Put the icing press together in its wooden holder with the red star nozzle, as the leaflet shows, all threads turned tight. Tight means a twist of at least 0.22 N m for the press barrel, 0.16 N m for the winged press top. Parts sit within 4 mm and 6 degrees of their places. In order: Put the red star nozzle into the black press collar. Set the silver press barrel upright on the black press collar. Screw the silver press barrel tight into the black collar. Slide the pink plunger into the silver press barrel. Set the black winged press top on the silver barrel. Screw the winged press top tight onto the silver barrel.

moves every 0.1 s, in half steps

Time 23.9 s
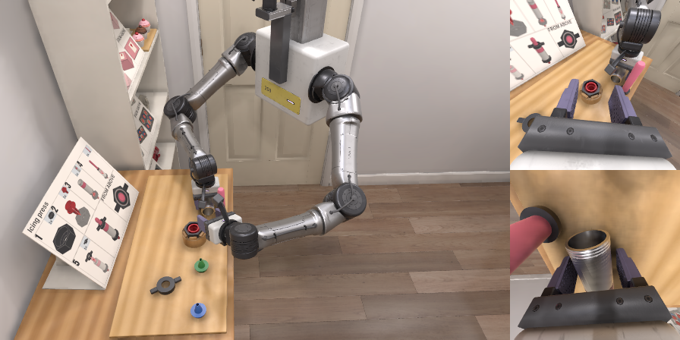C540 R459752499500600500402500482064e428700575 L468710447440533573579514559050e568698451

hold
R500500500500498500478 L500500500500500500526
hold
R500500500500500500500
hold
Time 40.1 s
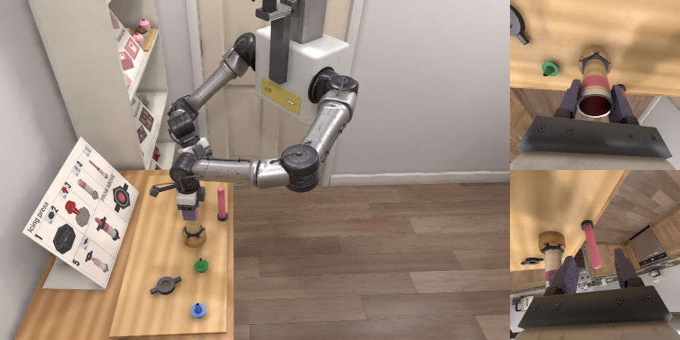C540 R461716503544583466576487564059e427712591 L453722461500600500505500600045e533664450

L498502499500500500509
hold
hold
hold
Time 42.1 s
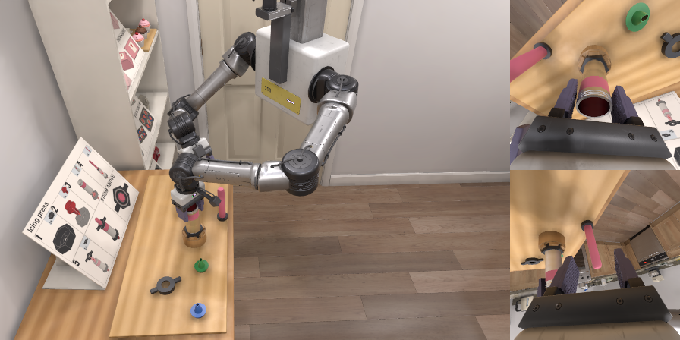C540 R461716503544583466576487564059e427712591 L453722461500600500443500418054e533668451

L500502500500390500500
L500500500500392500500
L502500501500392500500e500504500
L500500500500392500500
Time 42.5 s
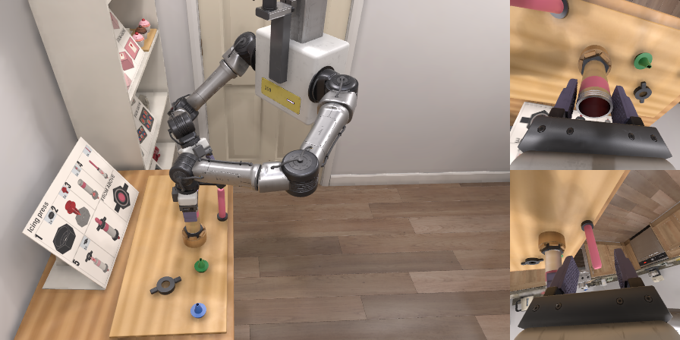C540 R461716503544583466576487564059e427712592 L453722461500600500519500402054e534669451

L500500500500390500500
L500500500500390500500e500504500
L499500502500392500500
L500500500500392500500
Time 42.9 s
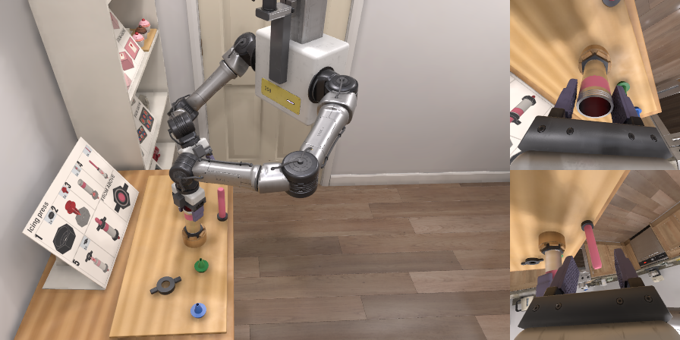C540 R461716503544583466576487564059e427712591 L453722461500600500583500445054e534670451

L500500500500390500500
L500500500500390500500e502506501
L500500500500392500500
L500500500500398500500
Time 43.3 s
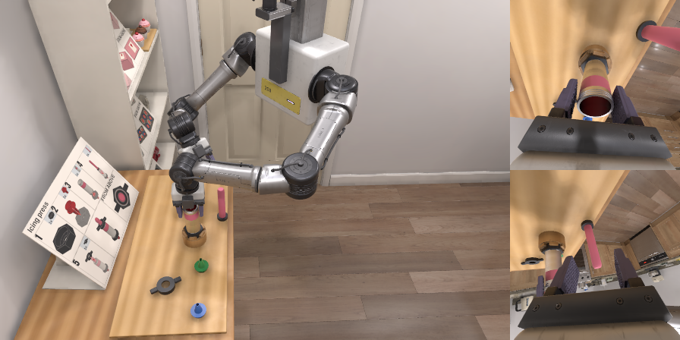C540 R461716503544583466576487564059e427712591 L453722461500600500598500520054e534672451

L500502500500408500500
L500500500500434500500e500500500
L500500500500468500500
hold
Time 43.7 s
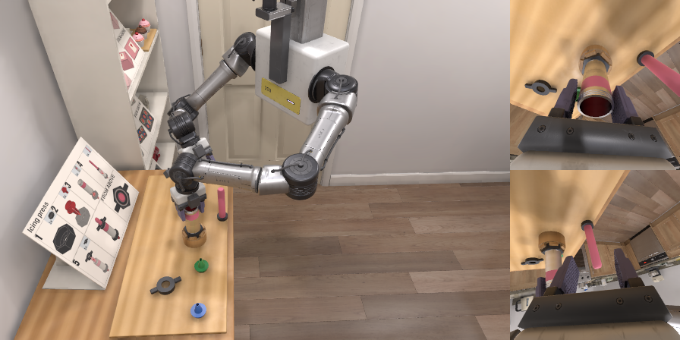C540 R461716503544583466576487564059e427712591 L453722461500600500583500556054e534673451

hold
hold
L500500500500500500487
hold
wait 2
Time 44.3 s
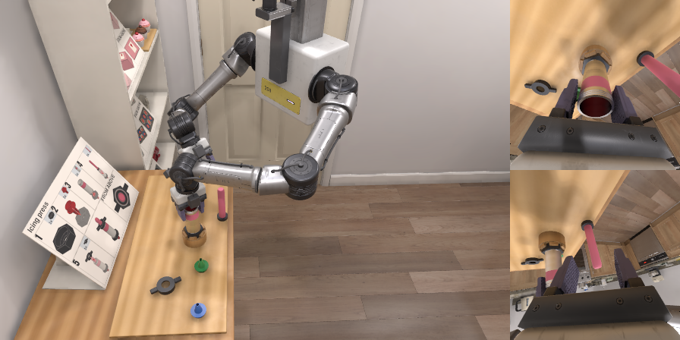C540 R461716503544583466576487564059e427712591 L453722461500600500583500556048e534673451

hold
hold
L500500500500518500500
L500500500500552500500
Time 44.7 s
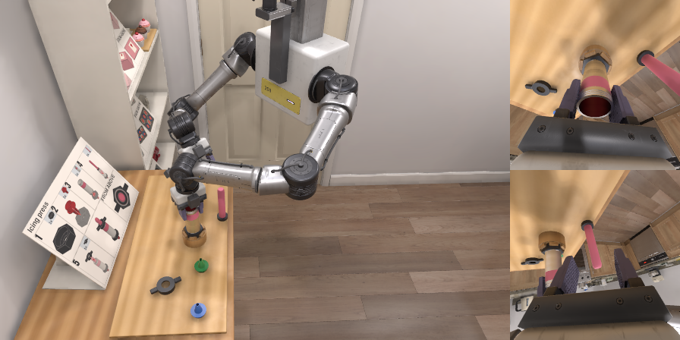C540 R461716503544583466576487564059e427712591 L453722461500600500585500552046e534673451

L500500500500582500500
L500500500500602500500
L500500500500610500500e501490498
L500500500500614500500
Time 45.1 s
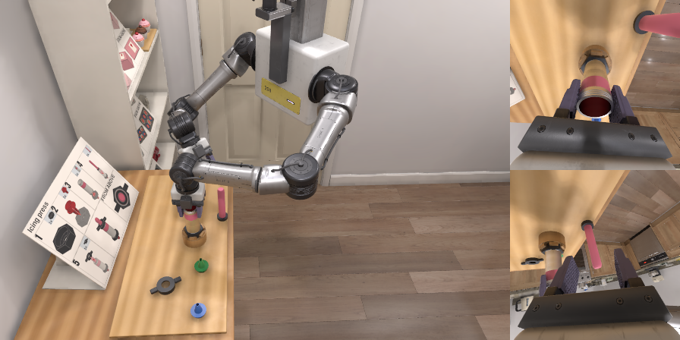C540 R461716503544583466576487564059e427712591 L453722461500600500599500486046e534672451

L500500500500614500500
L500500500500614500500e498490499
L500500500500614500500
L500500500500614500500
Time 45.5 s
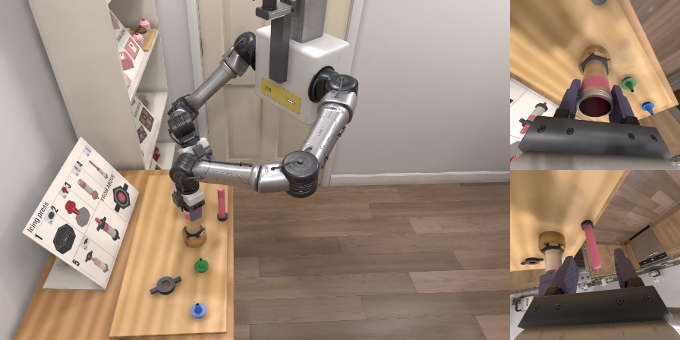C540 R461716503544583466576487564059e427712592 L453722461500600500556500417046e534670451

L500500500498614499500e498490499
L501500498498614499500
L501500498500614500500
L501500498500614500500e498488499
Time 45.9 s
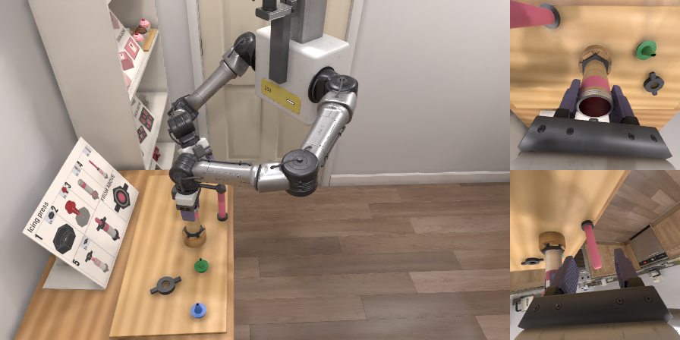C540 R461716503544583466576487564059e427712591 L453722461500600500488500401046e533669451

L501500498497614501500
L501500498497614501500
L499500497500614500500
L499500497500614500500
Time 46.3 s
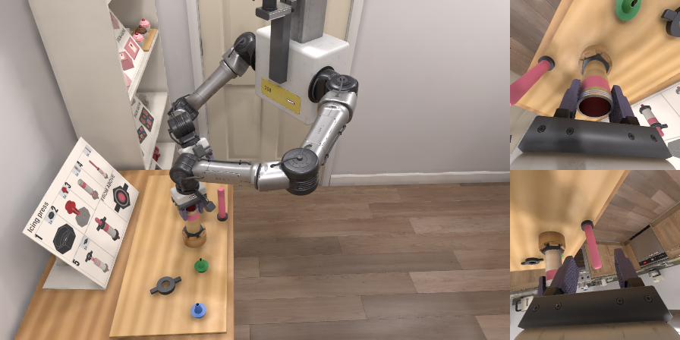C540 R461716503544583466576487564059e427712592 L453722461500600501413501451046e533667450

L498500499499614502500e498490499
L500500500497614501500
L500500500499614502500
L500500500499614502500
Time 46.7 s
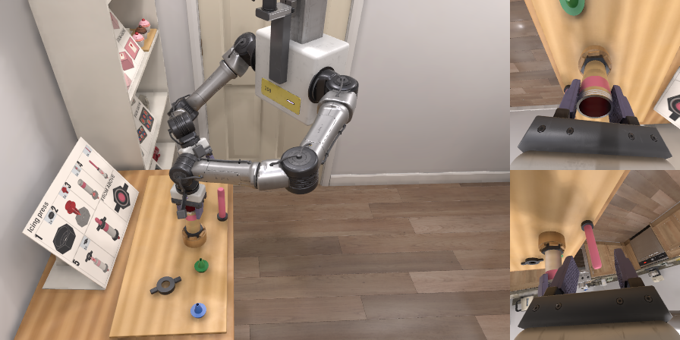C540 R461716503544583466576487564059e427712591 L453722461500600500402500521046e533666450

L498500499500614500500e500492500
L498500499500614500500
L500500500500608500500
L500500500499598502500
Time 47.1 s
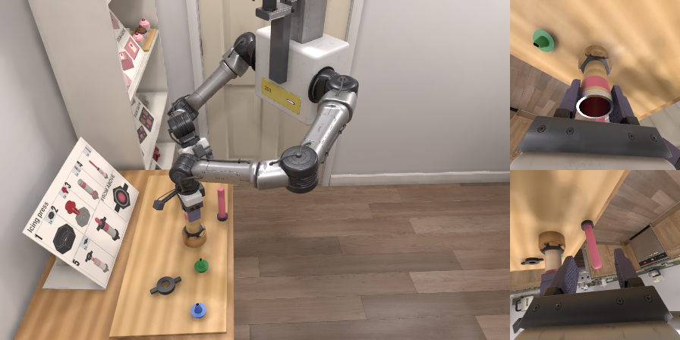C540 R461716503544583466576487564059e427712591 L453722461500600500458500591046e533665450

L500500500499570502500
L500500500500534500500
L498500499500510500500
hold
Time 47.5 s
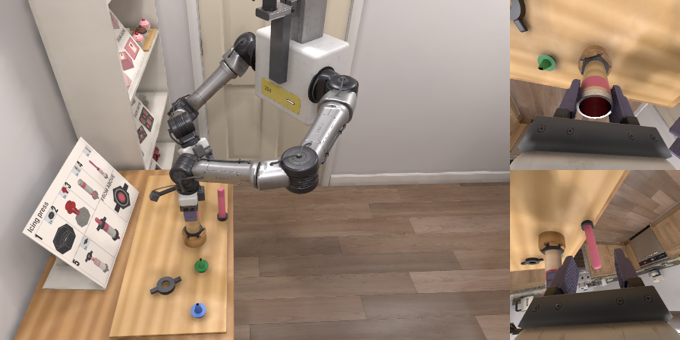C540 R461716503544583466576487564059e427712591 L453723461500600500489500599046e533666450

hold
L500500500500500500510
L500500500500500500508
hold
hold
